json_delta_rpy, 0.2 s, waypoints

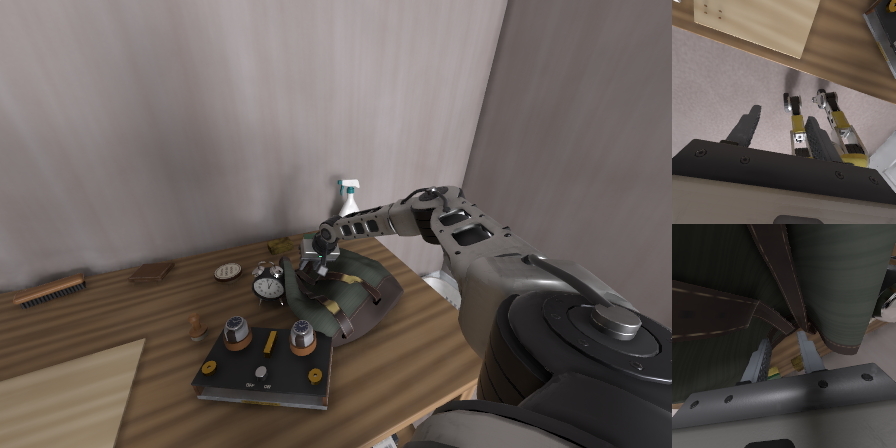R 589 -478 861, 54 0 -84, 43 86 28, 37. L 345 166 1086, 0 0 -100, -34 -94 0, 62. Base. Head -48 27. Camera 101 -68 1333, 60 -66 -45, -74 -67 0

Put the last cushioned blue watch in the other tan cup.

{"right": {"position": {"x": 1.3, "y": 0.0, "z": -2.5}}, "left": {"position": {"x": -0.1, "y": -0.1, "z": 0.0}}}
